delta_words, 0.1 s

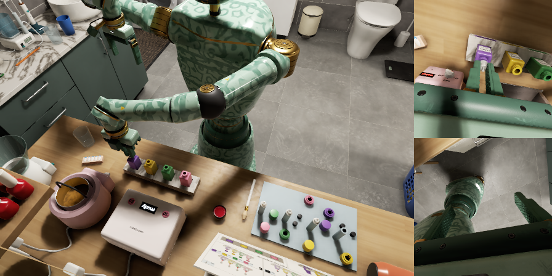R -326 521 809, 0 100 0, -84 0 54, 110. L -301 695 483, 0 100 -1, 94 0 -35, 11. Base. Camera 805, -3 79 61, 100 4 0

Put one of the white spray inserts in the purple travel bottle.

R right 0 L down 5 tipaway 0 close 11 B500500500
